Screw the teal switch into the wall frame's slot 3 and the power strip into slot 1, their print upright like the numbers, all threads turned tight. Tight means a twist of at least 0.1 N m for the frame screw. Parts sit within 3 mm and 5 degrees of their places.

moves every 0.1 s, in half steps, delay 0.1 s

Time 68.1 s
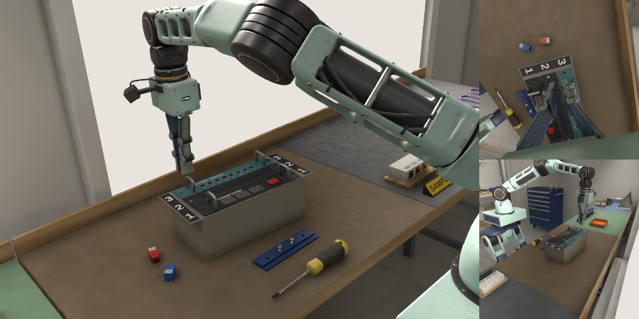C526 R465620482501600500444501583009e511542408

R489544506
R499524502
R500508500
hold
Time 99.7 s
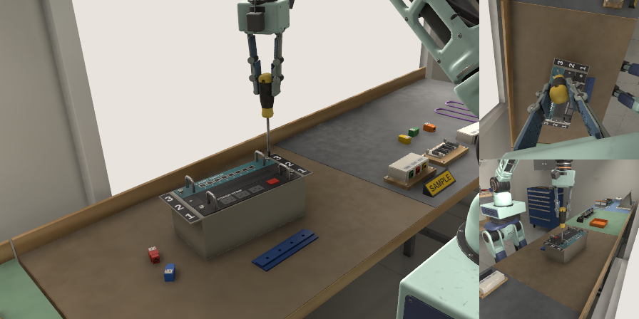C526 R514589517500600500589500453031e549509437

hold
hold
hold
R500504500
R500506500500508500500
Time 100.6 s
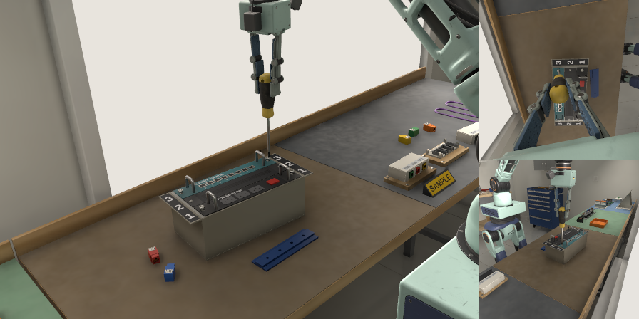C526 R514589516500600500559500419031e547509436

R498508499500618497500
R498508499500618497500
R498508499501618498500e472504484
R500508497501618498500
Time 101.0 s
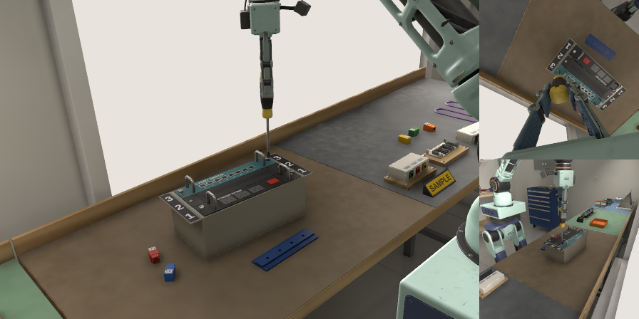C526 R514589516499600499475499403031e543510434

R497510497501618496500
R497510500500616497500
R499510502500618497500
R499510502500620497500
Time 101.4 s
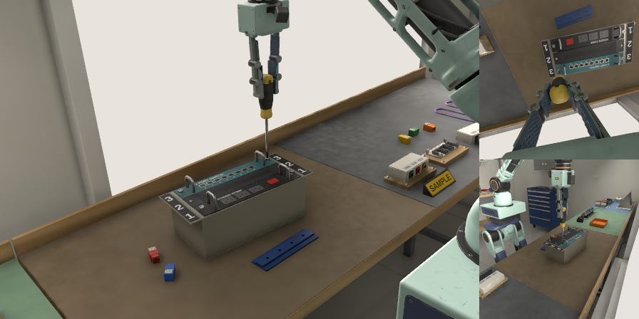C526 R513589515499600500410499457031e539511431

R496510502498618496500e470520492
R497510503498618496500
R499510502500618494500
R499510502500618494500
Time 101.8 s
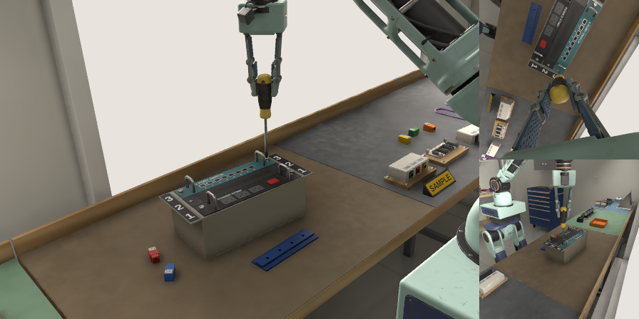C526 R512589516498600500409498542031e534514430

R500510503498618496500
R502510504498618496500
R503510503498620496500e474526499
R503510503498618496500e474528499
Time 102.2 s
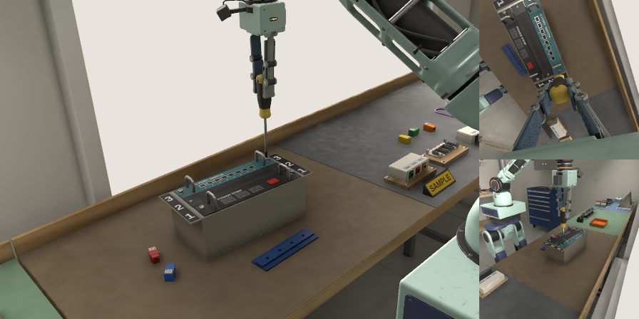C526 R512589516498600501475499597031e531518430

R502510501498616496500
R502510501498610496500
R502502501497570497500
R501496498497518497500
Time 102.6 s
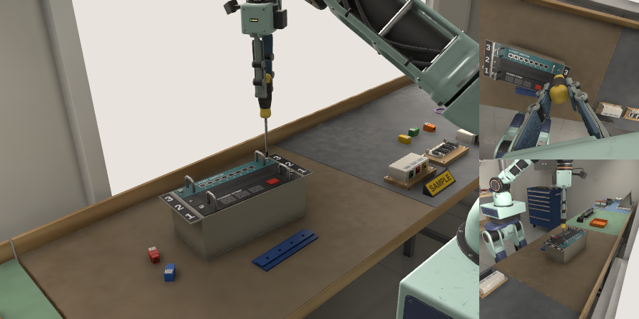C526 R512589517499600501553500585031e528521430

R498494499498456499500
R498494496502408501500
R500496497502388501500e510484495
R500498497502384501500
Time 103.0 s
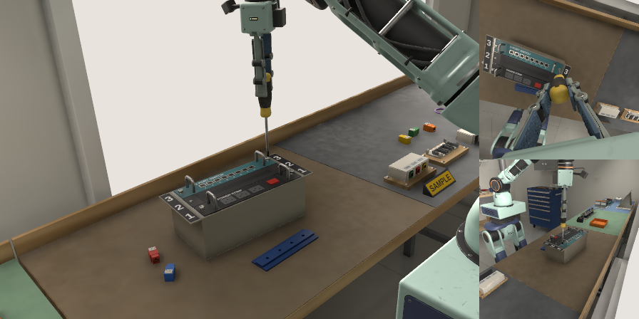C526 R512588516500600500514500599031e530519430

R500500497500386500500
R501500496500384500500
R501498496500384500500
R503498497499384502500
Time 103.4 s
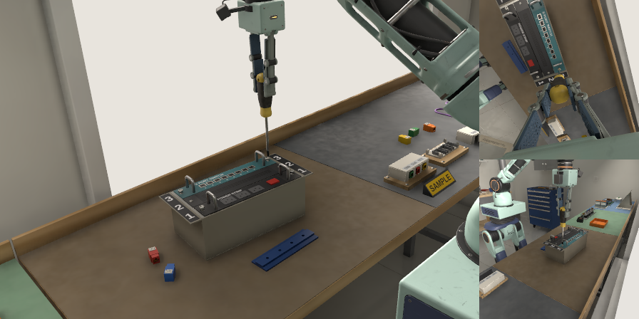C526 R512588516500600500425500566031e534515430

R503498497499384502500e516488503
R504500498500384500500
R504500498502384501500
R504500501502384501500
